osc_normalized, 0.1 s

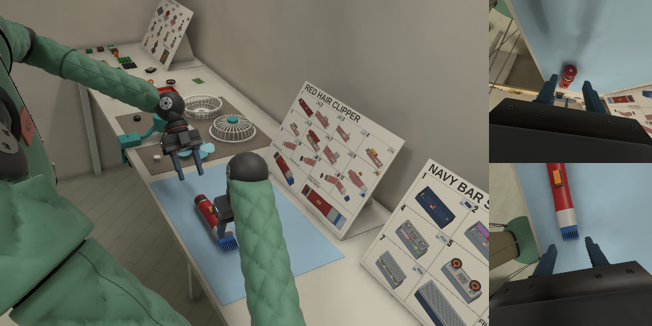R 533 18 80, -1 30 -96, 100 3 0, 54. L 525 290 73, 3 -70 -72, 100 4 0, 48. Camera 189 -717 785, 38 75 -54, 90 -43 3

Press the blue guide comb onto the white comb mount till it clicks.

[-0.002, -0.050, 0.059, 0.000, 0.000, 0.000, 0.01, -0.001, 0.055, 0.059, 0.000, 0.000, 0.000, 0.12]
